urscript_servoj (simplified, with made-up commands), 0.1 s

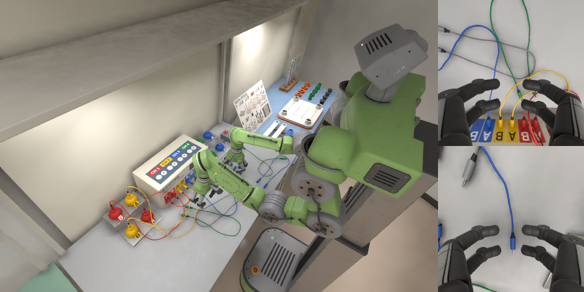R joints -21 -20 85 29 37 -114 46, 467 -49 28, 0 0 -100, 98 22 0, 33, tips 19 -25 131, 18 24 130, -18 24 130, -18 -24 130. L joints 7 -29 80 61 59 -147 -38, 449 244 107, 1 0 -100, 1 100 0, 33, tips 19 25 131, 18 -25 130, -18 -25 131, -18 25 130. Torso joints 713. Base. Camera 81 693 977, 41 -61 -68, -82 -58 3
right: servoj([-0.3644, -0.3570, 1.4757, 0.5028, 0.6535, -1.9849, 0.8015])
right: rq_move(189)
right: set_thumb([0.019, -0.025, 0.131])
right: set_index([0.018, 0.024, 0.130])
right: set_middle([-0.018, 0.024, 0.130])
right: set_ring([-0.018, -0.024, 0.130])
left: servoj([0.1188, -0.5015, 1.3978, 1.0705, 1.0249, -2.5577, -0.6688])
left: rq_move(188)
left: set_thumb([0.019, 0.025, 0.131])
left: set_index([0.018, -0.025, 0.130])
left: set_middle([-0.018, -0.025, 0.131])
left: set_ring([-0.018, 0.025, 0.130])
set_torso([0.713])
set_base([0.000, 0.000, 0.0000])

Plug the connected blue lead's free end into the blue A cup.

right: servoj([-0.3640, -0.3584, 1.4768, 0.5049, 0.6530, -1.9839, 0.7996])
left: servoj([0.1360, -0.5144, 1.3856, 1.0869, 1.0194, -2.5515, -0.6864])
set_base([0.000, 0.000, 0.0002])
